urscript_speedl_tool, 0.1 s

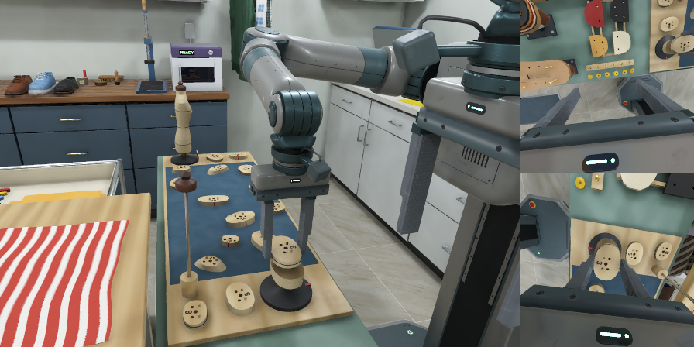R 58 395 556, -1 100 1, -97 0 -26, 58. L 198 212 288, 0 100 0, -27 0 96, 128. Base. Camera 509, 1 40 92, 100 -3 0

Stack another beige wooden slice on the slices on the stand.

speedl(in_tool([0.002, -0.003, 0.019, 0.00, 0.00, 0.00]), a=5) # right
rq_move(149) # right
speedl(in_tool([0.000, 0.000, 0.000, 0.00, 0.00, 0.00]), a=5) # left
rq_move(0) # left
set_base([0.000, 0.000, 0.00])
